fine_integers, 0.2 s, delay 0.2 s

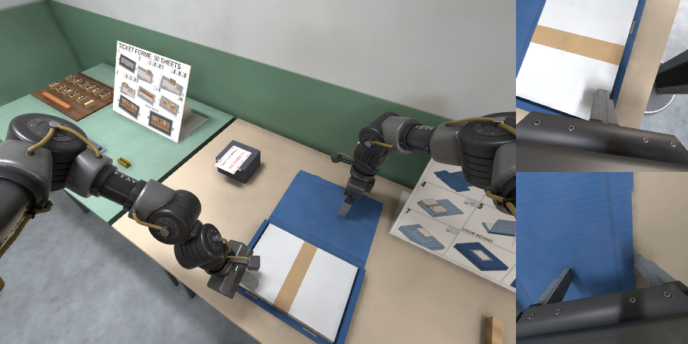R 616 -290 836, -1 8 -100, 90 -44 -4, 110. L 344 14 860, -5 -49 -87, -89 41 -18, 0. Base. Head 0 48. Camera 129 1 1511, 67 0 -74, 0 -100 0
61554,-29029,83610,-26108,-16180,-463,11000,34443,1371,85990,14356,-23702,5869,0,0,0,0,-9,8391

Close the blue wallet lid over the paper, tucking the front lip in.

61262,-28761,85643,-25162,-14321,-4064,10849,34456,1257,85391,14396,-23743,5865,0,-5,0,4,-17,8395
